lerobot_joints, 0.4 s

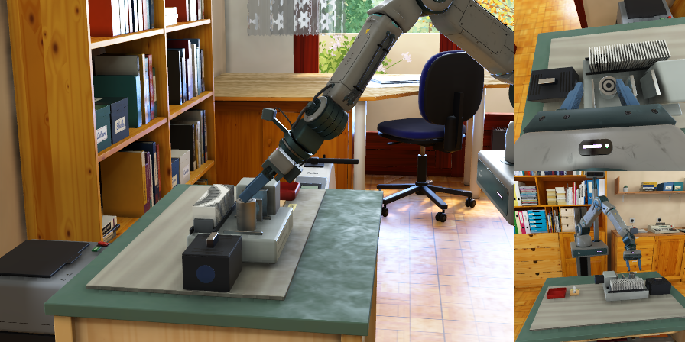R joints -20 48 11 93 -94 30 -65, 709 243 892, 70 -8 -71, -12 -99 0, 62. Torso joints 512. Camera 577 1829 1317, 7 -97 -23, -100 -7 -1
{"j1.pos": -20.3, "j2.pos": 47.5, "j3.pos": 11.0, "j4.pos": 93.0, "j5.pos": -94.0, "j6.pos": 29.9, "j7.pos": -65.2, "grip.pos": 56, "t1.pos": 511.8}

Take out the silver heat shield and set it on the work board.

{"j1.pos": -19.6, "j2.pos": 46.2, "j3.pos": 10.1, "j4.pos": 96.3, "j5.pos": -97.3, "j6.pos": 28.8, "j7.pos": -61.6, "grip.pos": 56, "t1.pos": 511.9}
